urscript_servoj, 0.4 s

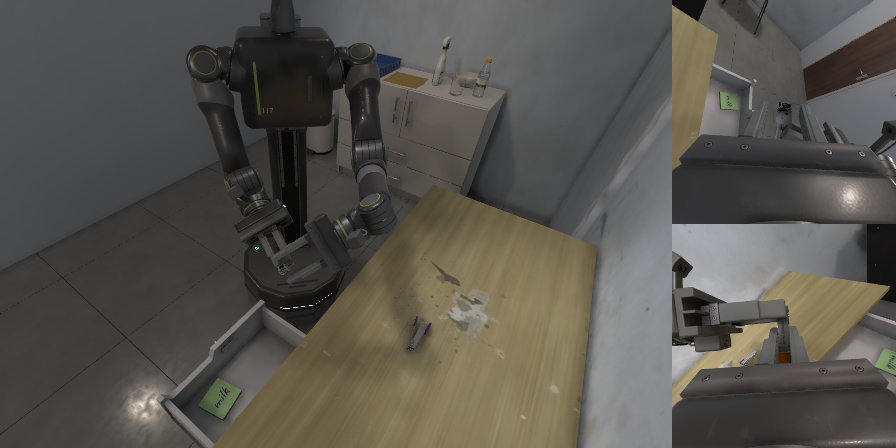R joints 32 -9 97 7 -60 14, 701 -63 386, 87 33 -36, 17 -89 -42, 14. L joints 64 2 40 69 -74 161, 734 -56 401, 17 -90 -41, -57 -43 70, 42. Torso joints 689. Camera 1179 -63 900, -74 17 -66, 18 98 5
servoj([0.5519, -0.1541, 1.6999, 0.1251, -1.0417, 0.2502]) # right
rq_move(223) # right
servoj([1.1164, 0.0331, 0.7020, 1.2035, -1.2872, 2.8078]) # left
rq_move(157) # left
set_torso([0.689])

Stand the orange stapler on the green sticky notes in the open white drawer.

servoj([0.5580, -0.1396, 1.6913, 0.1354, -1.0411, 0.2530]) # right
rq_move(232) # right
servoj([1.0778, 0.0784, 0.8361, 1.2067, -1.3489, 2.8675]) # left
